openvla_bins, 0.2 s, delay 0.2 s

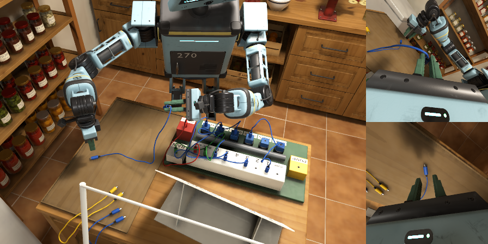R -366 89 1181, -7 70 71, -41 -67 62, 29. L -56 -57 1096, -97 5 22, -2 -99 13, 13. Base. Camera 1023, 1 -68 -73

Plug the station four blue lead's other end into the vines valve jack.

115 132 124 133 132 108 66 128 128 128 128 128 128 1 128 128 128
